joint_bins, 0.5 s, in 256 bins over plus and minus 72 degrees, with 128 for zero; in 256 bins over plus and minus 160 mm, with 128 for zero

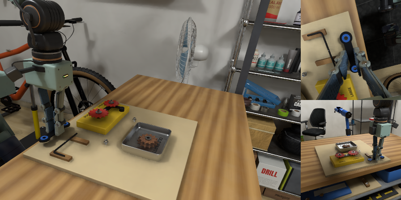R joints 10 19 9 118 -4 43 -88, 444 -15 46, 0 0 -100, -100 0 0, 17. Torso joints 324. Base. Camera 825 -412 372, -26 88 -41, 94 33 10

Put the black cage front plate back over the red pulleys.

121 125 131 116 128 143 137 14 128 128 128 128
